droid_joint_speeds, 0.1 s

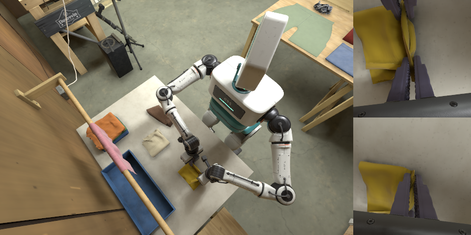R joints 84 7 -95 90 79 -73 -5, 438 79 17, 11 18 -98, -99 2 -11, 9. L joints 64 50 -70 113 74 -84 -32, 439 173 18, 10 -17 -98, -99 2 -11, 9. Torso joints 293. Base. Camera 611 214 1152, -24 -35 -91, -78 62 -4

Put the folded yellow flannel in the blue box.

[0.08, 0.02, 0.05, 0.08, -0.01, -0.06, 0.06, 0.96, 0.05, 0.06, 0.06, 0.13, -0.02, -0.01, 0.05, 0.94, 0.001, 0.000, 0.000, 0.00]
